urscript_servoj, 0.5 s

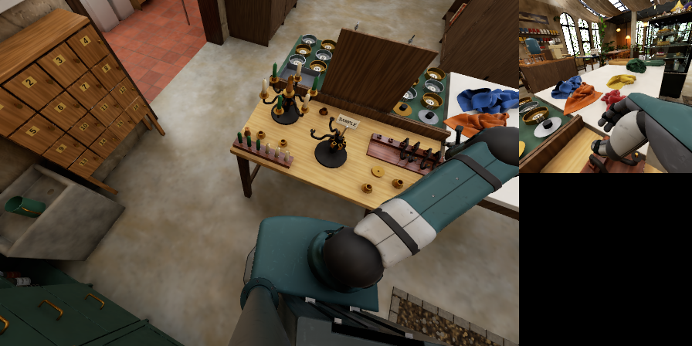R joints 46 64 77 -17 60, 614 -531 168, 72 0 -70, 0 -100 -1, 25, tips 15 27 124, 23 67 125, 6 67 126. Torso joints 735. Base. Camera 1 183 886, 43 8 -90, 17 -98 0
servoj([0.8116, 1.1178, 1.3380, -0.2903, 1.0476])
rq_move(189)
set_thumb([0.015, 0.027, 0.124])
set_index([0.023, 0.067, 0.125])
set_middle([0.006, 0.067, 0.126])
set_torso([0.735])
set_base([0.000, 0.000, 0.0000])

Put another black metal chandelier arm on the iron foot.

servoj([0.8477, 1.3712, 1.0504, -0.2569, 1.0472])
set_base([0.000, 0.000, 0.0002])
